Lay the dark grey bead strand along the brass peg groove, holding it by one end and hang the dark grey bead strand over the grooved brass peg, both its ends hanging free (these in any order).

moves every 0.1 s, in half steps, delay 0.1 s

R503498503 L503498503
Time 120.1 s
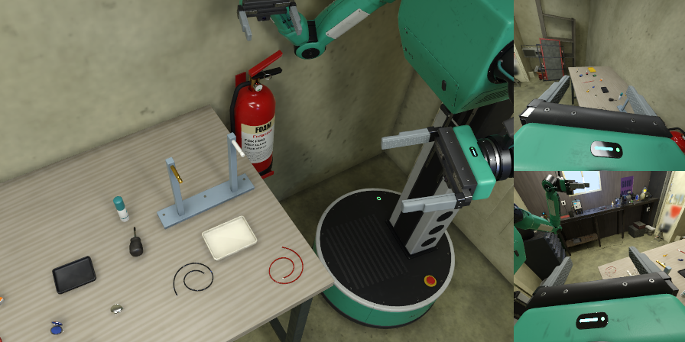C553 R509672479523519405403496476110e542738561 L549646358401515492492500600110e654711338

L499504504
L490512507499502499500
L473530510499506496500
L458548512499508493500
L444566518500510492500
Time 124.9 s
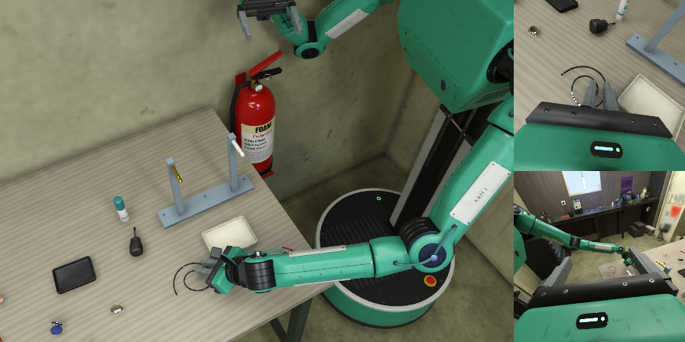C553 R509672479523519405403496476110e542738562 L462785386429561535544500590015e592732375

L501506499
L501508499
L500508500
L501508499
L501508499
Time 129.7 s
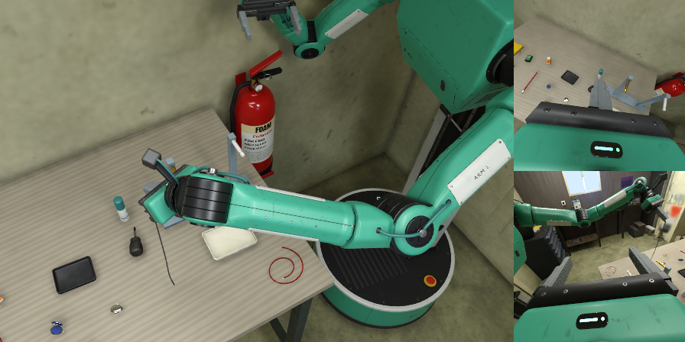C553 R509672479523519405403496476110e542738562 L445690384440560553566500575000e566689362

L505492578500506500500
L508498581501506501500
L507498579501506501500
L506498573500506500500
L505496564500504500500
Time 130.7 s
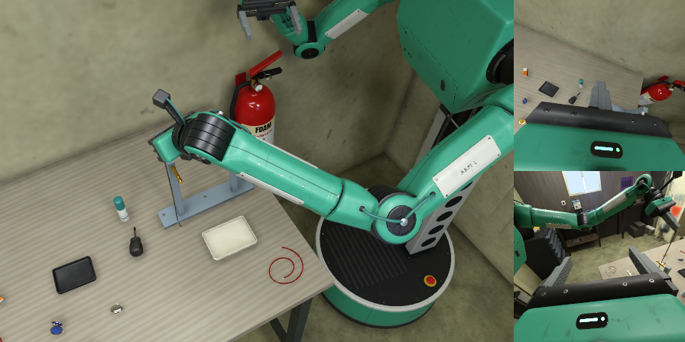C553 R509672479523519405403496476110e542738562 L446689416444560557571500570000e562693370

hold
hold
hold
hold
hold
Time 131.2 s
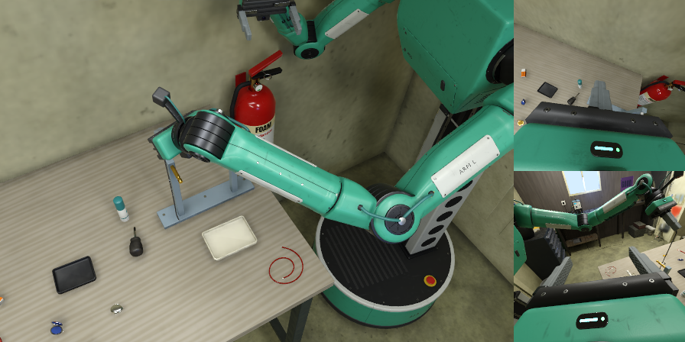C553 R509672479523519405403496476110e541738562 L446689416444560557571500570000e562693371

L506500500
hold
hold
hold
hold
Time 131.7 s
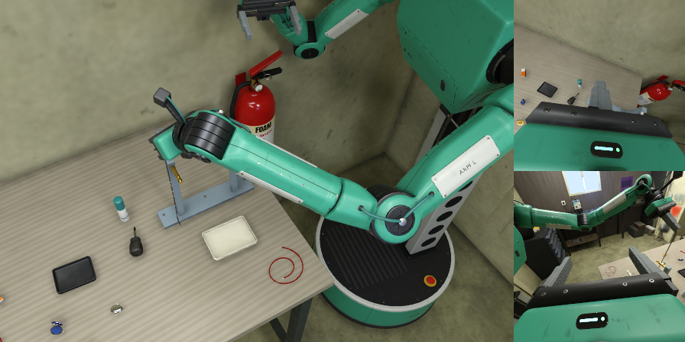C553 R509672479523519405403496476110e542738562 L447689416444560557571500570000e562694371

hold
hold
hold
hold
hold
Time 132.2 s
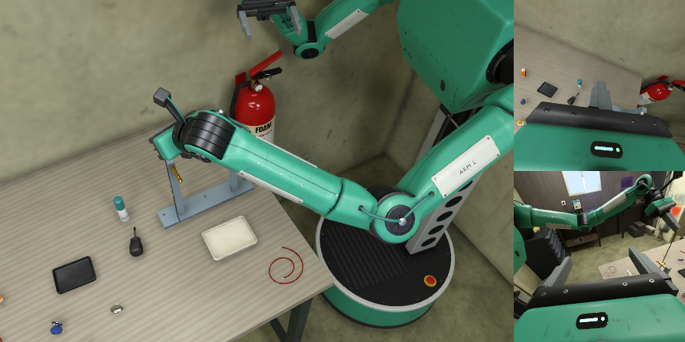C553 R509672479523519405403496476110e542738562 L446689416444560557571500570000e562694371

hold
hold
hold
hold
hold
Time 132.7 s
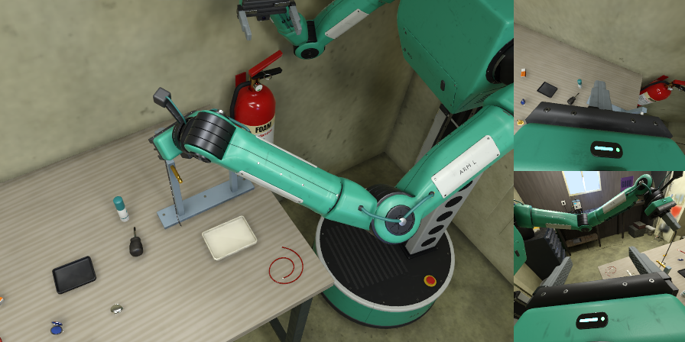C553 R509672479523519405403496476110e542738562 L446689417444560557571500570000e562694371

hold
hold
hold
hold
hold
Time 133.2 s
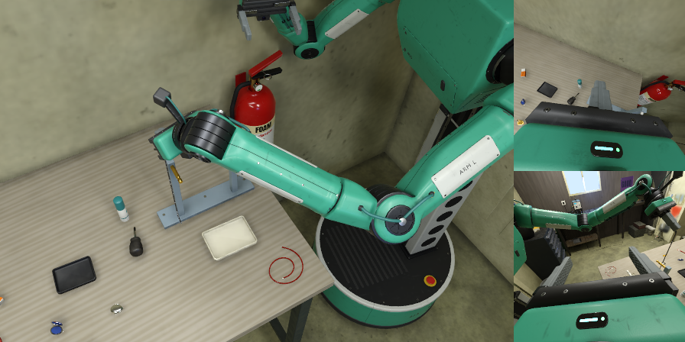C553 R509672479523519405403496476110e541738562 L446689417444560557571500570000e562694371

hold
hold
hold
hold
hold
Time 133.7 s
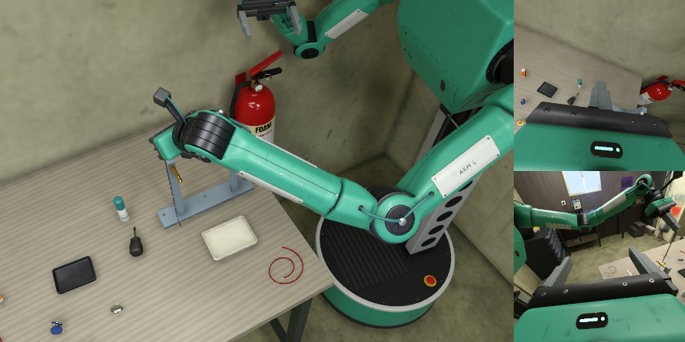C553 R509672479523519405403496476110e542738562 L446689417444560557571500570000e562694371

hold
hold
hold
hold
hold
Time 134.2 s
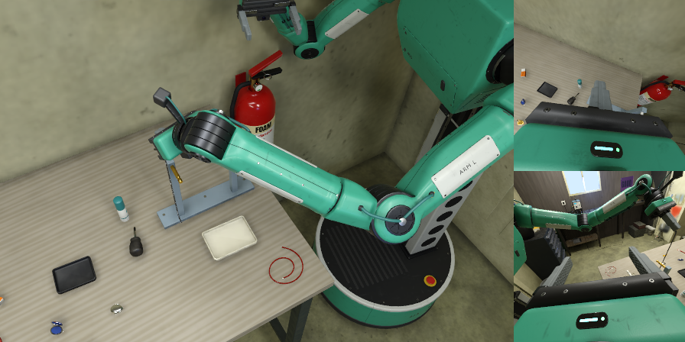C553 R509672479523519405403496476110e542738562 L446689417444560557571500570000e562694371

hold
hold
hold
hold
L506496500
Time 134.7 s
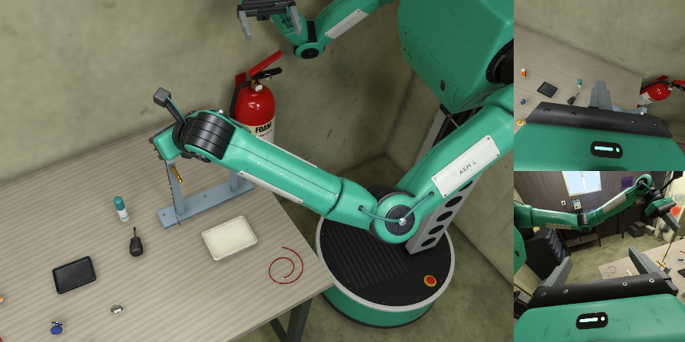C553 R509672479523519405403496476110e542738562 L446689417444560557571500570000e562694371

L507496501
L508498500
L508500500
L508498500
L509496503
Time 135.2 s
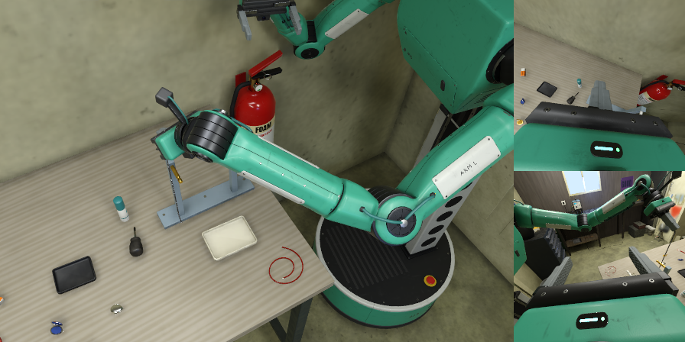C553 R509672479523519405403496476110e542738562 L448689417444560557571500570000e563694370

L509496503
L510498501
L508498500
L508498500
L507498501
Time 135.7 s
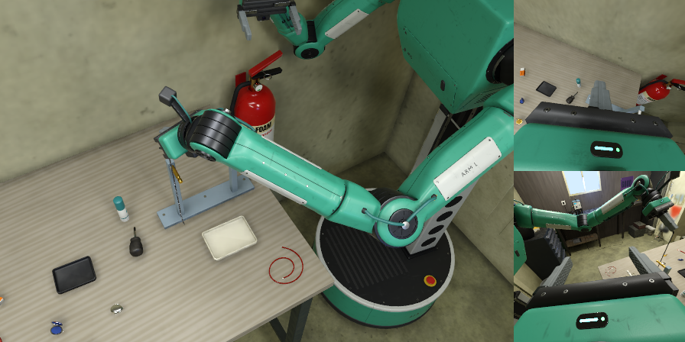C553 R509672479523519405403496476110e542738562 L449689417444560557571500570000e563695370

L509498503
L514498505
L520500508
L528504514
L538508521
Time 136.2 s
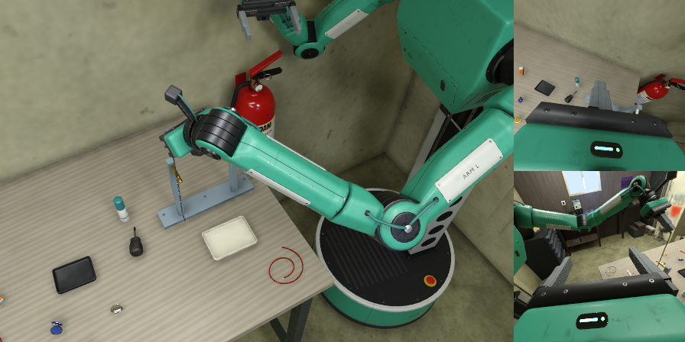C553 R508672479523519405403496476110e541738562 L452689419444560557571500570000e565696368

L548516528
L557526530501502501500
L561546535501504501500
L563566533503506500500
L556584532504508501500
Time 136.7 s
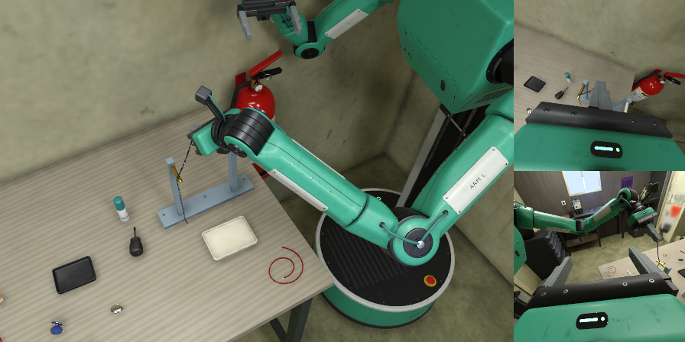C553 R509672479523519405403496476110e541738562 L465698426444560558572500569000e573705365

L544594524504508504500e551566508
L531602517504508504500e547562515
L523604511503508503500e540552517
L511606506501506501500
L503608500501506501500
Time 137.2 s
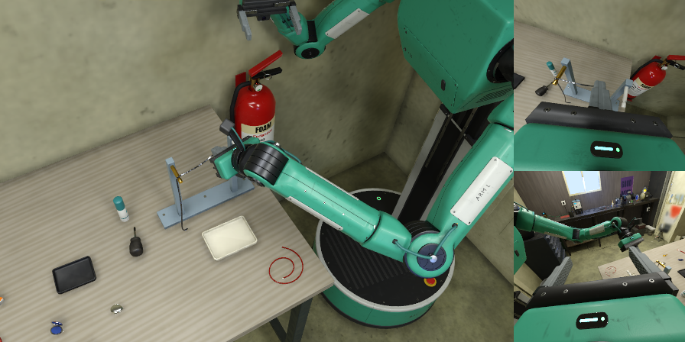C553 R509672479523519405403496476110e542738562 L473724431447556563577500564000e586720366

L493606496
L486606492
L477604486
L471600481
L464590476
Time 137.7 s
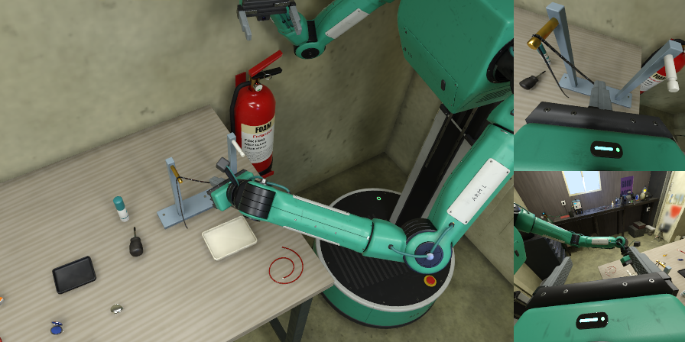C553 R509672479523519405403496476110e542738562 L469752429448556565578500562000e589728372

L459580474
L456560474
L462540476
L473520482
L483508486
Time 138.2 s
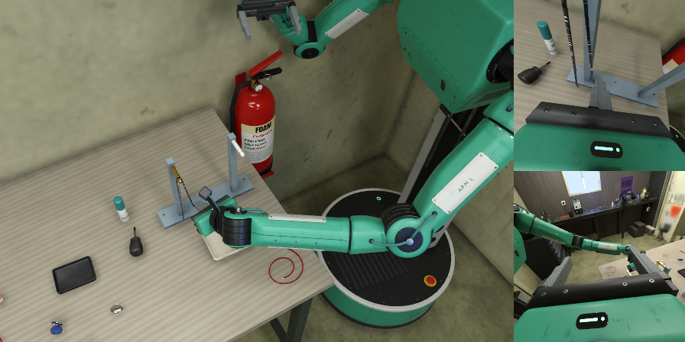C553 R508672479523519405403496476110e542738562 L459769422448556565578500562000e581727381

L493500493
hold
L503496500501500501500
hold
hold
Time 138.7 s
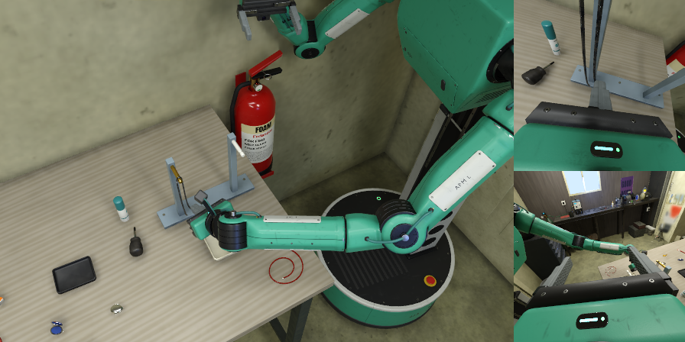C553 R509672479523519405403496476110e542738562 L457769421448555565578500562000e578726383

hold
hold
hold
hold
hold
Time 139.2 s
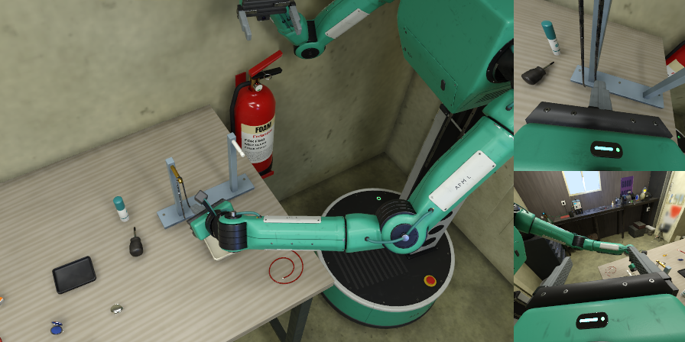C553 R509672479523519405403496476110e542738562 L457769421448555565578500562000e578726383

hold
hold
hold
hold
hold
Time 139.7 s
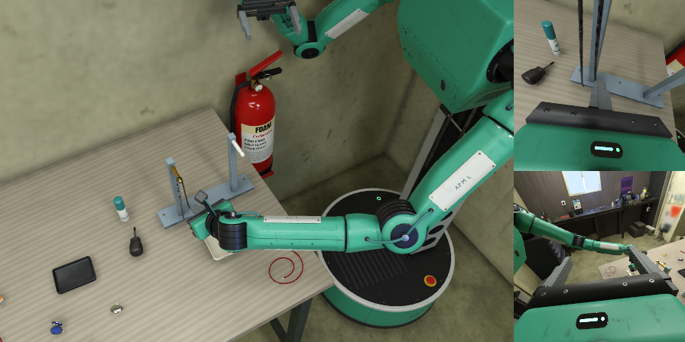C553 R509672479523519405403496476110e542738562 L457769421448555565578500562000e578726383

L501498499500500500516
hold
hold
hold
L504496501
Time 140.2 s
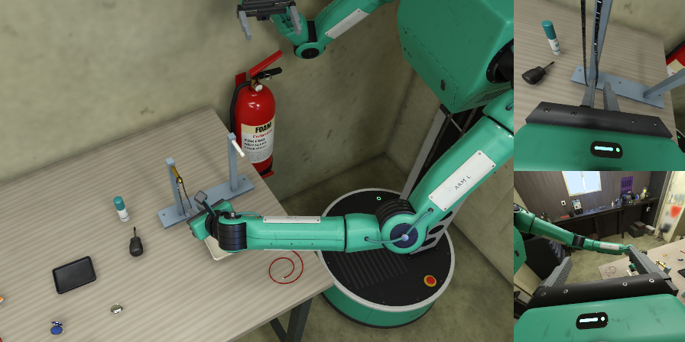C553 R508672479523519405403496476110e542738562 L457770421448555565578500562016e578726383

L507490499
L510484493
L518474481
L526468467500500500509e522504474
L538462450
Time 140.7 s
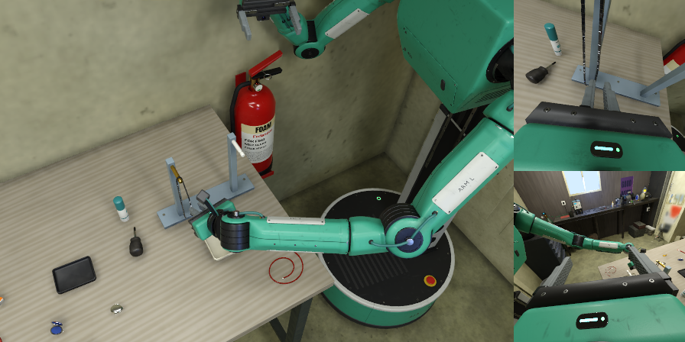C553 R508672479523519405403496476110e542738562 L459766419448555565578500563018e580726380

L546462436500500500515
L550462426
L551468424500500500515
L545476434
L536480449500500500515
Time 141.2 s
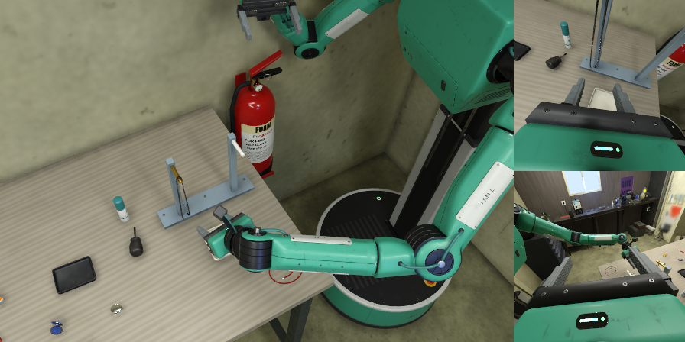C553 R509672479523519405403496476110e542738562 L470757401448556564578500563055e592726367

L525486466
L518490479
L510496490
hold
hold
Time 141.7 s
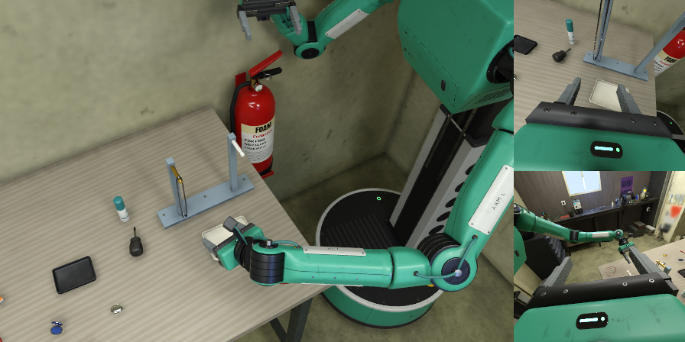C553 R509672479523519405403496476110e542738562 L475755394448556564578500563070e597725361

hold
hold
hold
hold
hold
